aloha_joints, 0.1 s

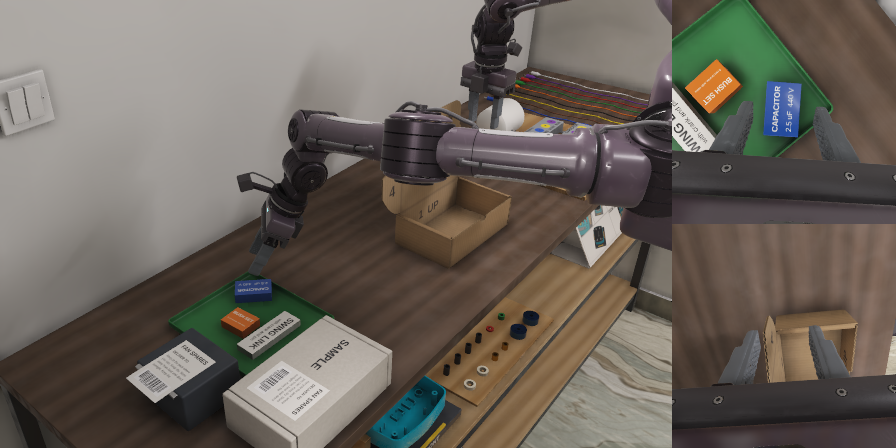R joints 120 38 -125 87 -75 24 -130, 546 -255 206, 0 0 -100, -100 8 0, 46. L joints 92 29 -114 56 -63 -13 -18, 694 340 92, 34 32 -88, 69 -73 0, 57. Torso joints 747. Base. Camera -80 1070 823, 53 -66 -53, -79 -62 -1
[1.613, 0.510, -1.985, 0.978, -1.104, -0.224, -0.312, 0.52, 2.100, 0.660, -2.190, 1.520, -1.314, 0.421, -2.271, 0.42, 0.747, 0.000, 0.000, 0.000]

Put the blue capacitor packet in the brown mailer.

[1.596, 0.504, -1.987, 0.966, -1.089, -0.226, -0.315, 0.52, 2.100, 0.659, -2.189, 1.519, -1.315, 0.422, -2.271, 0.42, 0.747, 0.000, 0.000, -0.001]
